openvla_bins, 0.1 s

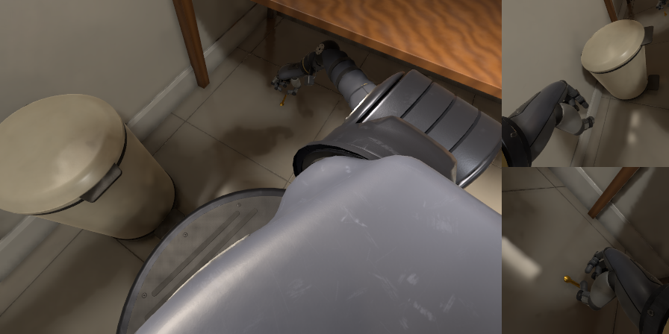R 129 -288 878, 0 42 91, -92 -37 17, 8, tips 18 30 107, 18 63 108, 6 43 75, -10 40 66, -21 39 60. L -470 163 262, 0 42 91, 18 89 -42, 10, tips 15 -29 124, 15 -64 125, 7 -44 74, -10 -40 66, -21 -39 60. Base. Head -45 65. Camera 720, 0 -42 -91

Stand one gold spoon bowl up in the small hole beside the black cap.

128 128 128 128 128 128 22 128 128 128 128 128 128 128 128 128 128 128 128 128 128 128 128 128 128 128 128 128 26 128 128 128 128 128 128 128 128 128 128 128 128 128 128 128 128 128 128 128 128
